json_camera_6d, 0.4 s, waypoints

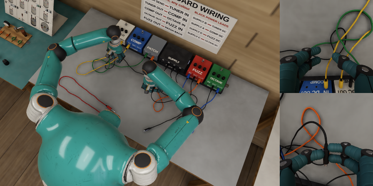R 75 -13 1315, 12 45 88, -94 -24 25, 5, tips 0 -12 128, 12 10 130, -12 10 130. L -140 -207 1362, -5 39 92, -84 -52 18, 22, tips 0 20 145, 12 -19 147, -12 -19 147. Base. Camera 2087, 4 -40 -91
{"right": {"position": [0.075, -0.013, 1.315], "rotation": [-0.327, 0.860, -0.393, -0.937, -0.241, 0.251], "gripper": 0.005, "thumb": [0.000, -0.012, 0.128], "index": [0.012, 0.010, 0.130], "middle": [-0.012, 0.010, 0.130]}, "left": {"position": [-0.140, -0.207, 1.362], "rotation": [-0.548, 0.758, -0.353, -0.835, -0.519, 0.181], "gripper": 0.022, "thumb": [0.000, 0.020, 0.145], "index": [0.012, -0.019, 0.147], "middle": [-0.012, -0.019, 0.147]}, "base": [0.000, 0.000, 0.000]}

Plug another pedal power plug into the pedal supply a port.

{"right": {"position": [0.076, -0.019, 1.318], "rotation": [-0.432, 0.821, -0.374, -0.893, -0.331, 0.304], "gripper": 0.000, "thumb": [0.000, -0.008, 0.127], "index": [0.012, 0.005, 0.128], "middle": [-0.012, 0.006, 0.128]}, "left": {"position": [-0.140, -0.206, 1.362], "rotation": [-0.548, 0.758, -0.353, -0.835, -0.519, 0.182], "gripper": 0.022, "thumb": [0.000, 0.021, 0.146], "index": [0.012, -0.019, 0.147], "middle": [-0.012, -0.019, 0.147]}, "base": [0.000, 0.000, 0.000]}
